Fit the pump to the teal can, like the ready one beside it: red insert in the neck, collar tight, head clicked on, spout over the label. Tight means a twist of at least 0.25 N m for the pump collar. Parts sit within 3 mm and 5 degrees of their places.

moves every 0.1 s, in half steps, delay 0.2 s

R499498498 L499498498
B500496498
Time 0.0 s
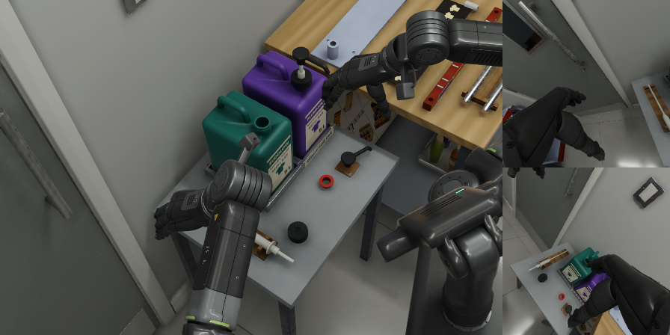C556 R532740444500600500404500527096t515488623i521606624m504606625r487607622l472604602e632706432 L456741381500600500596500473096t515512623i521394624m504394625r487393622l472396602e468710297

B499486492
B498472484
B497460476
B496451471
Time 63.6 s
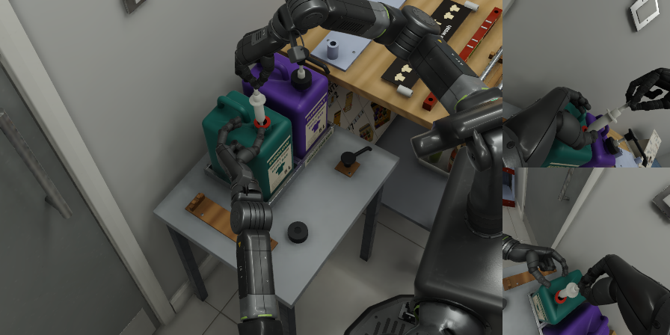C556 R482749471500600500400500504000t515543623i523548625m506555625r490541557l479541552e567745495 L473771454544501590590500456048t515485624i524422626m506422626r490459561l478460556e485788322

R501562498t501506498i499497499m500497499r500501499e520524505 L456484400502486499500r500500502
R499564498t501507498m500498500 L456482402502486499500r500500502
R500562500t502508497i499497499r500501499 L459484412502488499500l501500502
R502572499m500500501 L466490431500490500500r500501501
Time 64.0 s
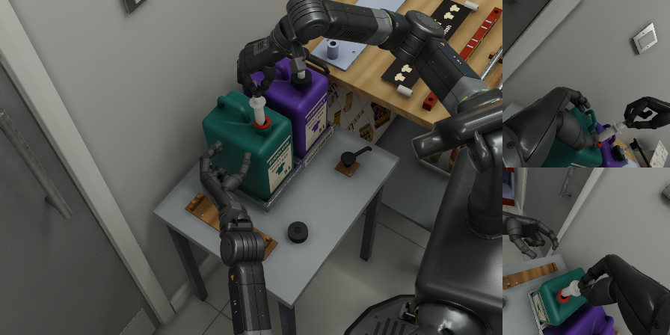C556 R482756471498600500400498504000t514542623i523546624m506551622r490542556l478542551e570748496 L464768435535500594594500465050t515486624i524421626m506421626r490459564l478461558e486788306

R499500502499500498500 L504504515500502500500
R493502506499500498500 L514508544
hold
R501506502
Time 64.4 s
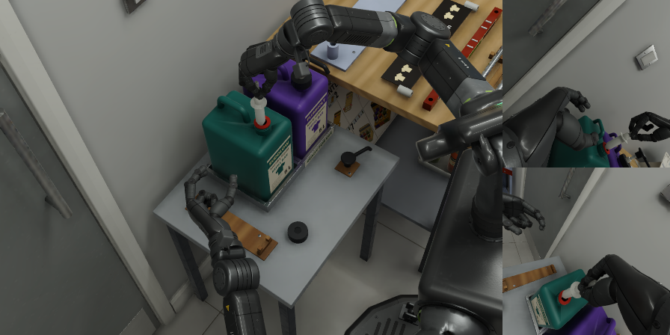C556 R482756470496600501400496504000t514542623i523547624m505550623r490543556l478542551e570748496 L462768428532500595595500468050t515486624i524421626m506420626r490460566l479461559e486789303

hold
hold
hold
R500498500
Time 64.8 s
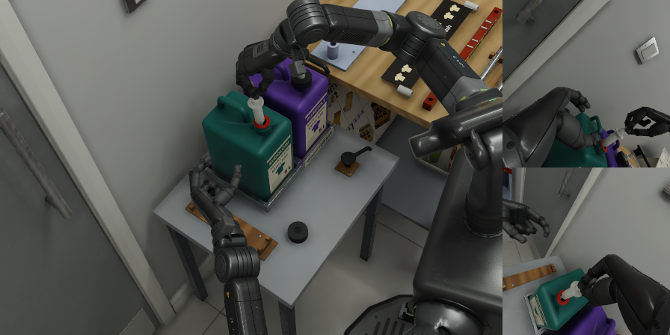C556 R481757471496600501400496504000t514544623i523548625m506552623r490543556l478542551e570749496 L462768430533500594594500467050t515486624i524421626m506420626r490460566l479461560e486789303

hold
hold
R507496496501500504500
R513494494502500508500
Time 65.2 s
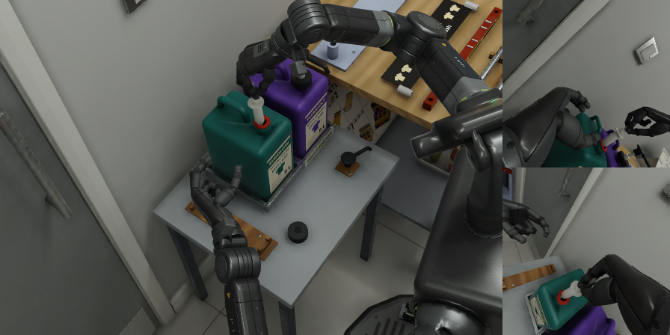C556 R481757471496600501400496504000t513544623i523548625m506552624r490543556l478542551e570749496 L462768430533500594594500467050t515486624i524421626m506420626r490460566l479461560e486789303

R517494495505500511500
R515496496505500511500 L501498498
R510498497
hold
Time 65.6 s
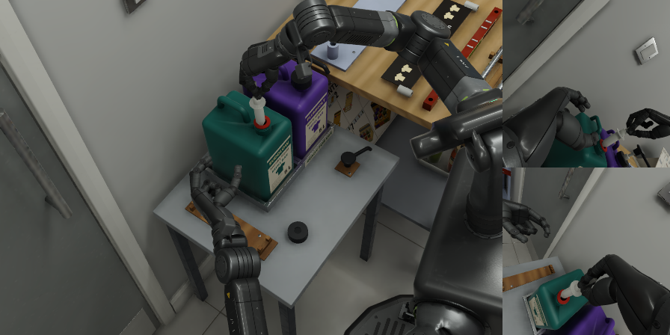C556 R483756471491600503401491504000t514544622i523548625m506552624r490543556l478542551e574750497 L462768430533500594594500467050t515486624i524421626m506420626r490460566l479461560e486789303

hold
hold
hold
R503498497504500501500
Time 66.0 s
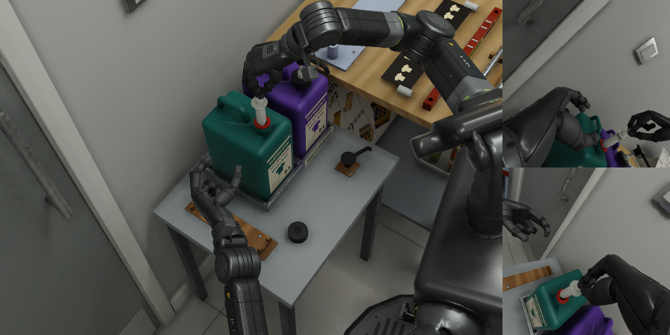C556 R484757471489599504401489504000t514544622i523548625m506552624r490543556l478542551e575750497 L462768430533500594594500467050t515486624i524421626m506420626r490460566l479461560e486789303

R503502497507500502500
R505504496509500502500
R503508497507500502500
R503508495
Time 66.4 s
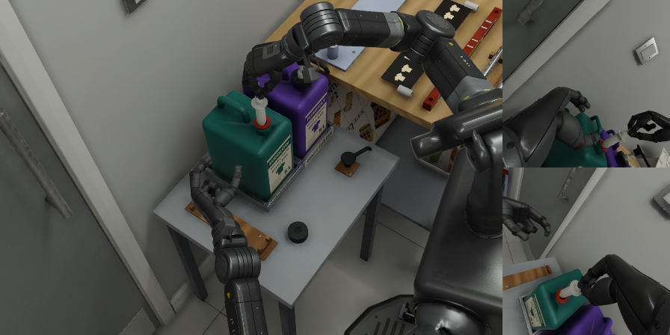C556 R484757471488599506401488503000t514545622i523548625m506552624r490543556l478542551e576750497 L462768430533500594594500467050t515486624i524421626m506420626r490460566l479461560e486789303

R501510498
R501508498
R501508498
Rt502503500i499497499m500499500
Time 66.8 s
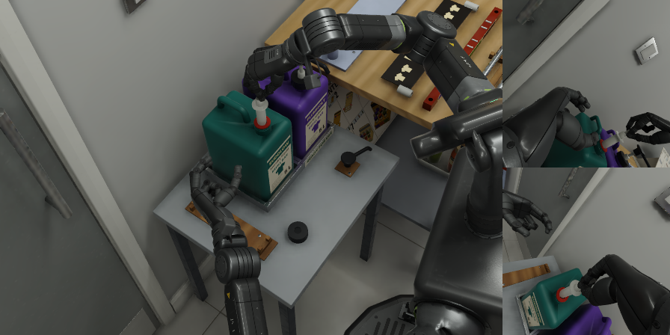C556 R484759471487599509401487503000t513545622i523548625m506553624r490543556l478542551e577751497 L462768430533500594594500467050t515486624i524421626m506420626r490460566l479461560e486789303

hold
hold
Rm500498499
hold
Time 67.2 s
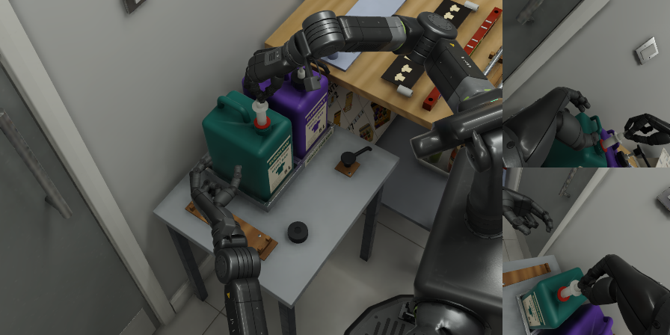C556 R484760471488599509401487503000t513545623i523548625m505553625r490543556l478542551e577751497 L462768430533500594594500467050t515486624i524421626m506420626r490460566l479461560e486789303

Rt503504499m500497499
hold
R501508498i499496499
R501524498
R501540498
R499546498i499496499
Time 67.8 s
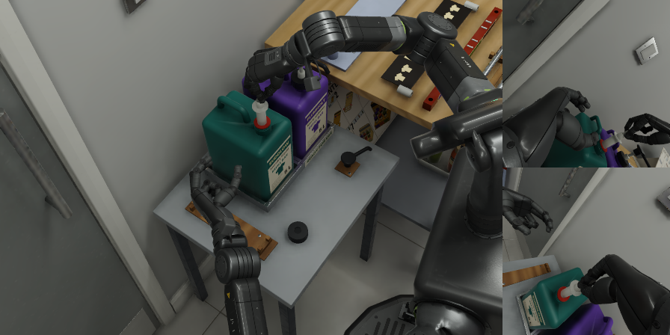C556 R484761471488599509401487503000t513545623i524548625m505553625r490543556l478542551e577752497 L462768430533500594594500467050t515486624i524421626m506420626r490460566l479461560e486789303

R499546498
R501538498
R501528498
R501520498
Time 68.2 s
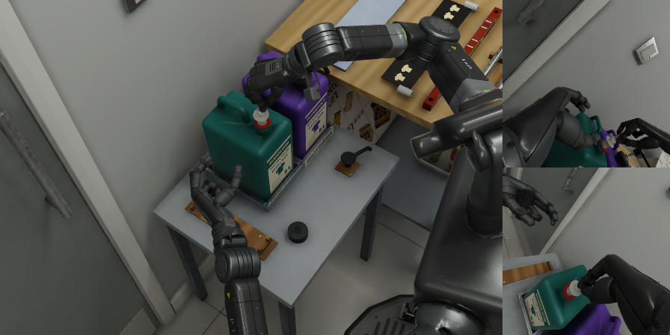C556 R484770471487599509401487503000t513545623i524548625m505553625r490543556l478542551e580756497 L462768430533500594594500467050t515486624i524421626m506420626r490460566l479461560e486789303

R501514498
hold
R501500498
hold
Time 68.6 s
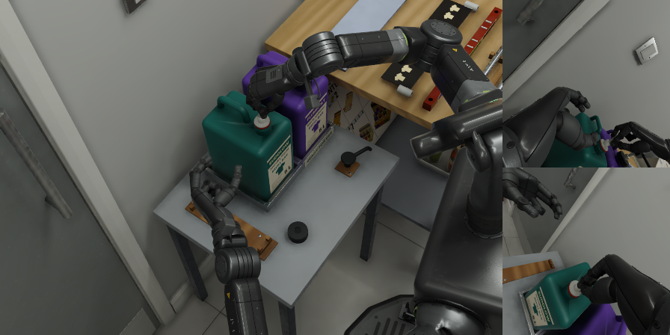C556 R484774471487599509401487503000t513545623i524547625m505552625r490543556l478542551e581757497 L462768430533500594594500467050t515486624i524421626m506420626r490460566l479461560e486789303

hold
Rt502502499i499499499m500500499r500500501l500500501
R499496498t502491501i501509502m501509501r500499502
Rt502479501i502523502m501518501r500498505l500499504
Rt502475502i501524501m501519501r500498508l501498505
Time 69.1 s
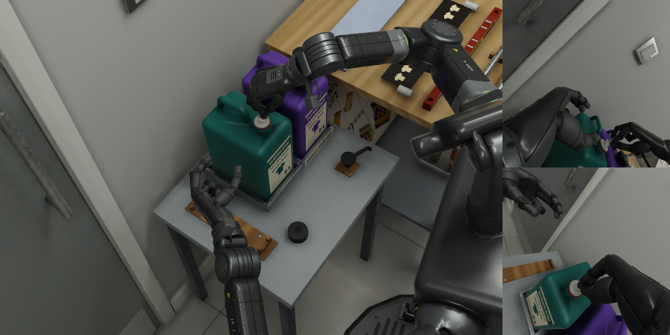C556 R484774471487599509401487503000t513545623i524548625m505553624r490543556l478542552e581757497 L462768430533500594594500467050t515486624i524421626m506420626r490460566l479461560e486789303

Ri499521499m501517500r500499507l500499504
Rt500492500i498511498m500509500
Ri499503500m500502500r500500502l500500502
R503496497
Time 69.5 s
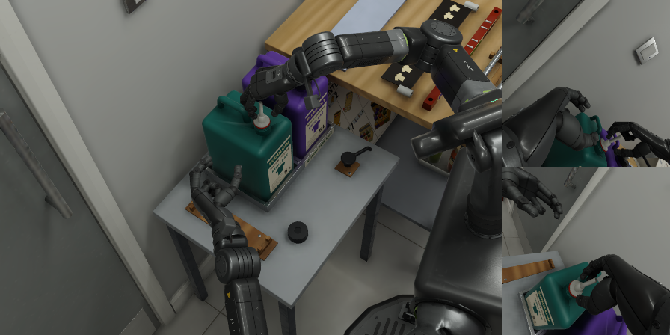C556 R484774471488599509401487503039t515520625i524573625m507575625r490540565l478540557e581757497 L462768430533500594594500467050t515486624i524421626m506420626r490460566l479461560e486789303

hold
Ri500499500m500499500
Rl501499501
hold
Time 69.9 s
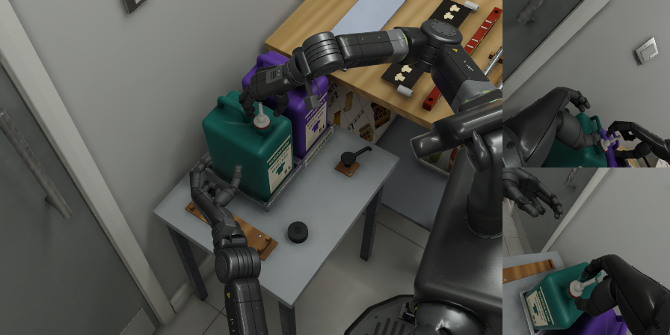C556 R484774471487599509401487503041t515519624i524575626m506575625r490540566l478540558e581757497 L462768430533500594594500467050t515486624i524421626m506420626r490460566l479461560e486789303

hold
hold
hold
hold
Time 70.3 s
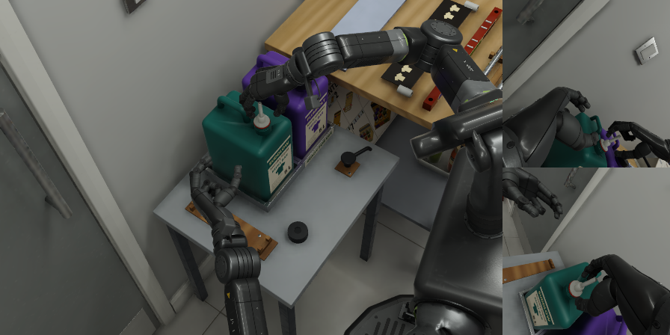C556 R484774471487599509401487503040t515519624i524574626m506574625r490540566l479539559e581757497 L462768430533500594594500467050t515486624i524421626m506420626r490460566l479461560e486789303

R499470498t500496500i500504500m500504500e490484501 L495494483500498500500
R496442499t500490500i500510500m500510500e480472502 L486492466500496500500
R493416498t500489500i500511500m500511500 L482490457500494500500
R496416493500498500500 L485492461500494500500
R509430473499490496500 L491494475
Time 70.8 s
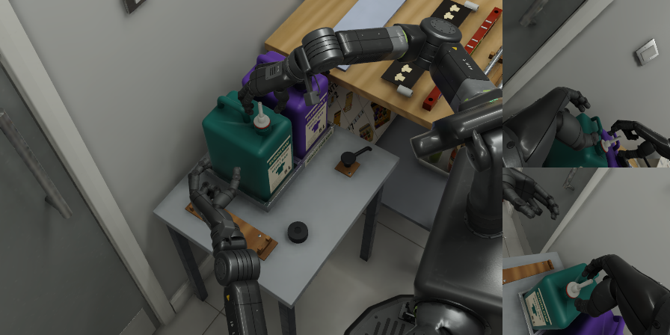C556 R484767471487599509401487503053t515513625i524581626m506581625r490540566l479539559e578753497 L460767427531500595595500469050t515486624i524421626m506420626r490460566l479461560e487788299

R524454445498480492500
R539486416497470490500
R547510400495464489500
R552530394494462487500
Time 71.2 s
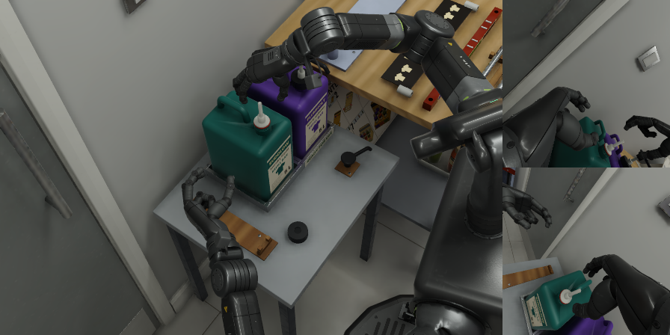C556 R486756465490599507401490495063t515508624i524586626m506586625r490540566l479539559e574749497 L458767423529500596596500471050t515486624i524421626m506420626r490460566l479461560e487788297

R549542399494462487500
R543562409497464488500
R534580422495466491500
R526600443496472495500
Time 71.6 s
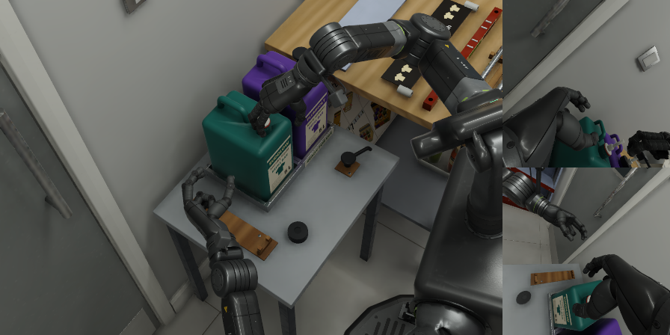C556 R495762445496600502404497471063t515508624i524586626m506586625r490540566l479539559e572753496 L458767423529500596596500471050t515486624i524421626m506420626r490460566l479461560e487787297

R516610462497476497500
R508618477499482498500e531548493
R504618484500484500500
R501622489500486500500
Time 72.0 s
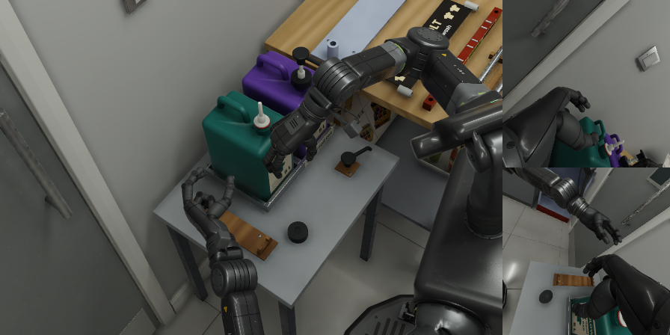C556 R500782435500600500411500454063t515508624i524586626m506586625r490540566l479539559e576763494 L458767423529500596596500471050t515486624i524421626m506420626r490460566l479461560e487787297

R501622489500486500500
R501620489500486500500
R503620487501486502500
R503616489501488502500
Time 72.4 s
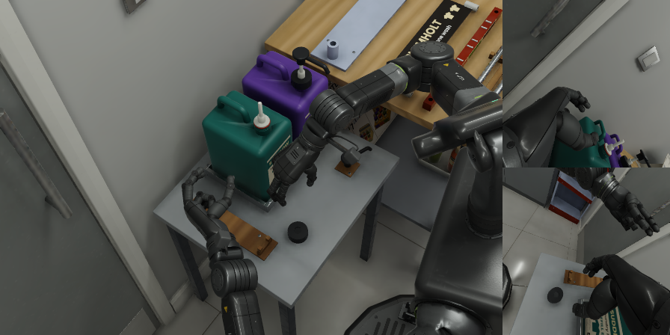C556 R500805433501600500416501445064t515508624i524586626m506586625r490540566l479539559e581772492 L458767423529500596596500471050t515486624i524421626m506420626r490460566l479461560e487787297

R502610491500490500500
R501592496500494500500
R501572498
R501540498
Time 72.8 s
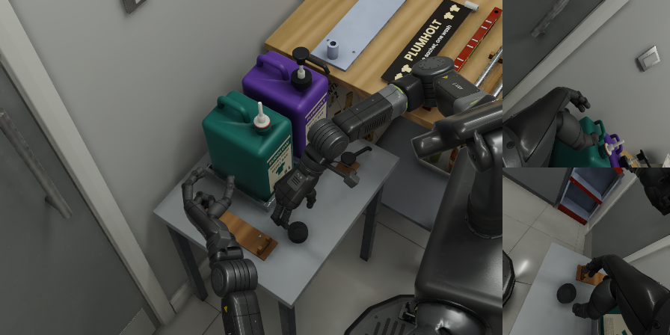C556 R500828431501600500421501439064t515508624i524586626m506586625r490540566l479539559e584780488 L458766423529500596596500471050t515486624i524421626m506420626r490460566l479461560e487787297

R501514498
hold
hold
hold
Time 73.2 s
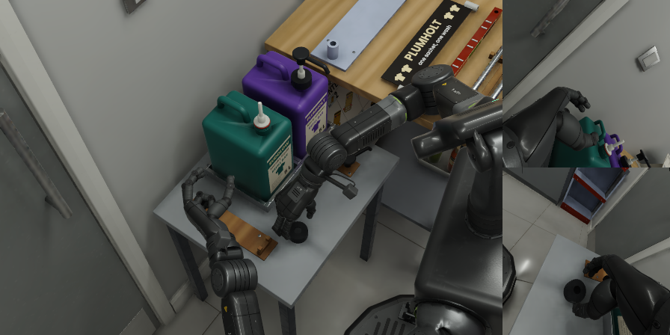C556 R500835431500600500421500438064t515508624i524586626m506586625r490540566l479539559e584782487 L458766423529500596596500471050t515486624i524421626m506420626r490460566l479461560e487787297

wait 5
L502498501
hold
hold
hold
R500516500
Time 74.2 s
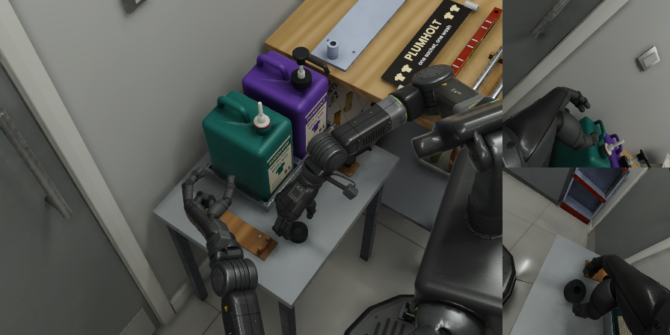C556 R500835431500600500421500439064t515508624i524586626m506586625r490540566l479539559e584782487 L458767423529500596596500471050t515486624i524421626m506420626r490460566l479461560e487787297

R501534502
R504548499
R505548496498498501500
R502494506498500501500
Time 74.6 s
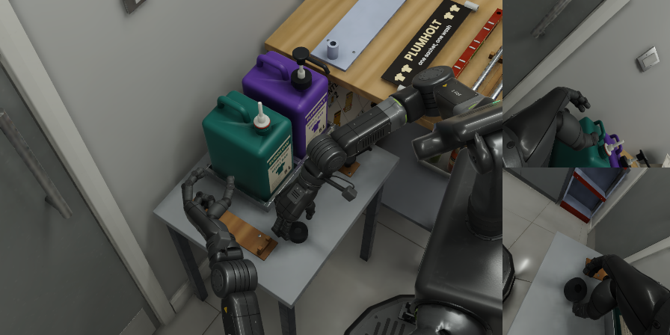C556 R500839431500600501421501439064t515508624i524586626m506586625r490540566l479539559e585783486 L458766422529500596596500471050t515486624i524421626m506420626r490460566l479461560e487787297

R502496506
R502496506500500500500
hold
hold
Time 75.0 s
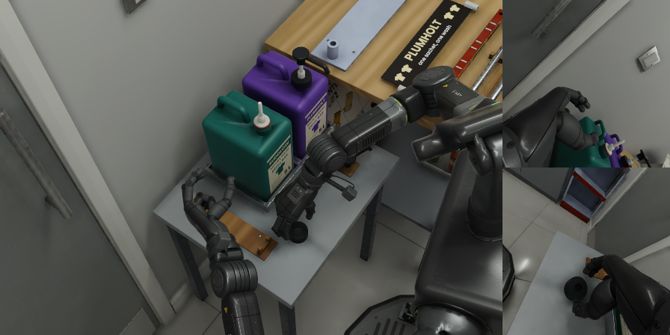C556 R500838432500600501421501439064t515508624i524586626m506586625r490540566l479539559e585782487 L458767423529500596596500471050t515486624i524421626m506420626r490460566l479461560e487788298

R501500502
Re495490505
hold
Re492482508
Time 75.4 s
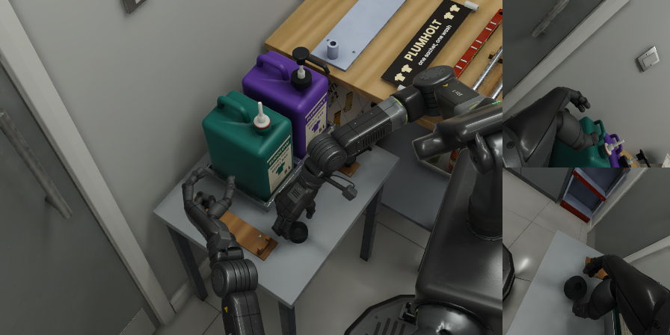C556 R500838432500600501421501439064t515508624i524586626m506586625r490540566l479539559e584782487 L458767423529500596596500471050t515486624i524421626m506420626r490460566l479461560e487788297

hold
hold
hold
hold
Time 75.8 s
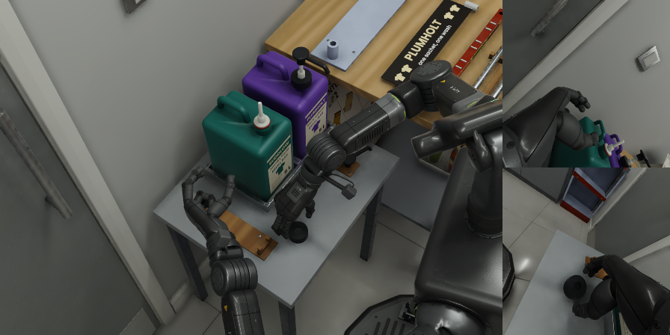C556 R500838433500600501421501439064t515508624i524586626m506586625r490540566l479539559e584780488 L458766423529500596596500471050t515486624i524421626m506420626r490460566l479461560e487787297

Re495492504
Re489476511
Re482462517
Re478454519
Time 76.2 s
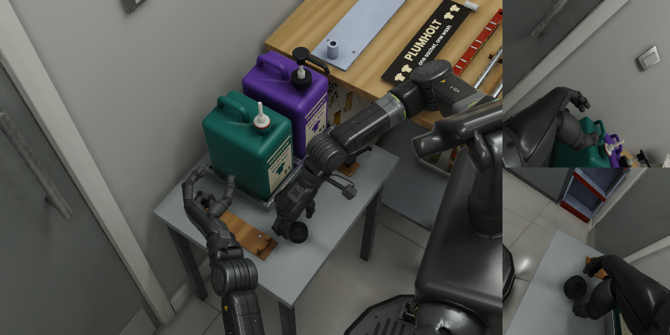C556 R500838433500600501421501439064t515508624i524586626m506586625r490540566l479539559e583778489 L458767423529500596596500471050t515486624i524421626m506420626r490460566l479461560e487787297

Re476454517
Re475454515
R501498498e475456513
Re474454511
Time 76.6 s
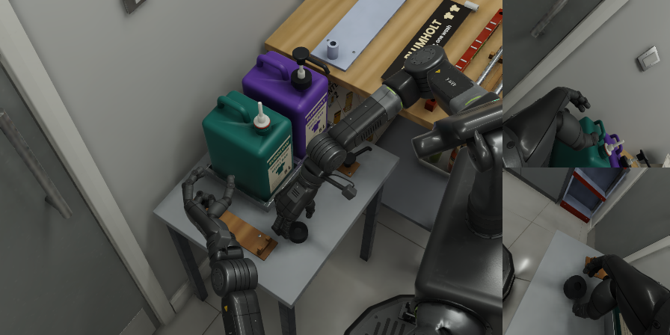C556 R500838433500600501421501439064t515508624i524586626m506586625r490540566l479539559e579769492 L458767423529500596596500471050t515486624i524421626m506420626r490460566l479461560e487787297

hold
Re488480503
hold
hold
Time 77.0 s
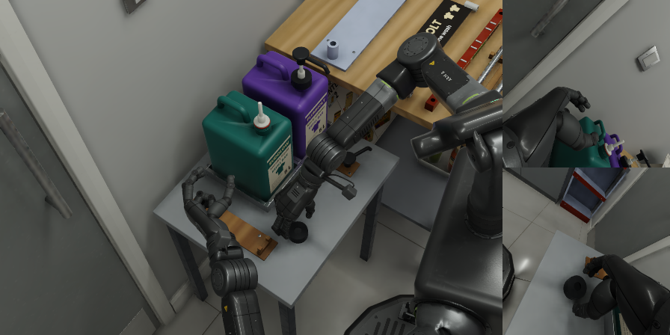C556 R500838433500600501421501439064t515508624i524586626m506586625r490540566l479539559e575763494 L458766423529500596596500471050t515486624i524421626m506420626r490460566l479461560e487787297

R500498500
hold
R501500498
R504512493
R505524488498498501500
R504530491
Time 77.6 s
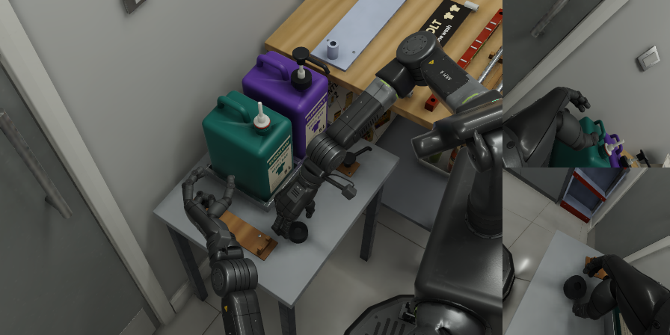C556 R500838433500600501421501439064t515508624i524586626m506586625r490540566l479539559e575763494 L458767423529500596596500471050t515486624i524421626m506420626r490460566l479461560e487787297

R502528493
R501516498
hold
hold
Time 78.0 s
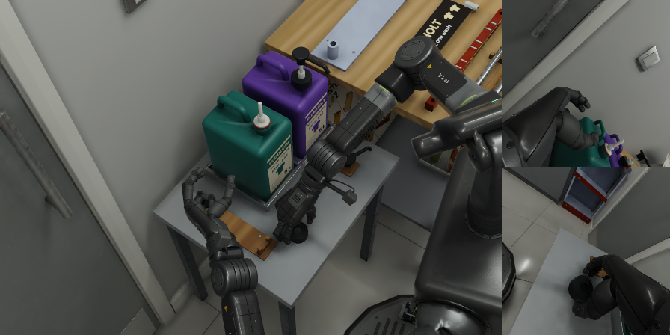C556 R500844431500600500421500438064t515508624i524586626m506586625r490540566l479539559e574766493 L458767423529500596596500471050t515486624i524421626m506420626r490460566l479461560e487787297

hold
hold
hold
R501498502
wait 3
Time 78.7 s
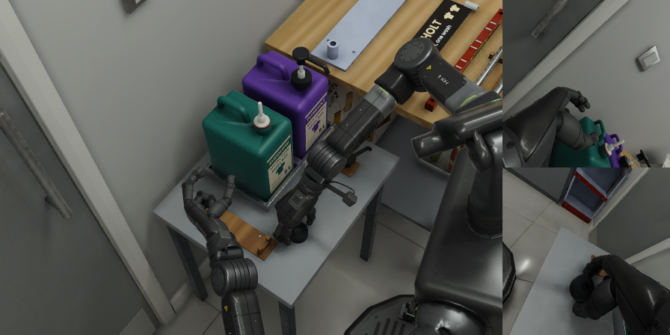C556 R500844432500600500421500438064t515508624i524586626m506586625r490540566l479539559e574766493 L458767423529500596596500471050t515486624i524421626m506420626r490460566l479461560e487787297

Rt500504500i500498500m500497500
Rt500506500i500496500m500495500
R501496498m500495500
Rt500505500i500496500m500495500
Rt500504500i500495500m500495500
Rt500504500i500495500m500495500
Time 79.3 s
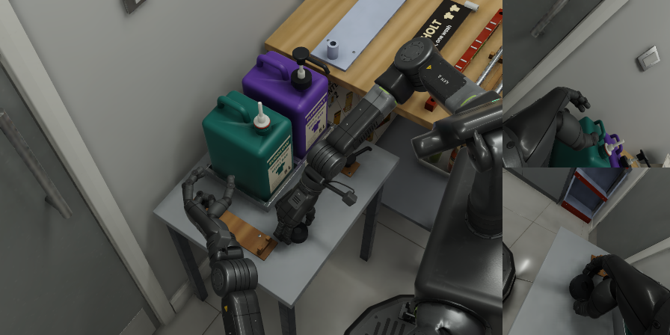C556 R500844431500600500421500438054t515513624i524582626m506581625r490540566l479539559e574766493 L458767423529500596596500471050t515486624i524421626m506420626r490460566l479461560e487787297

Rt500504500i500495500m500495500
Rt500499500i500494500m500498500
Rt500502500i500498500
Rt501510499i500497499m500496499r500500498l500500499
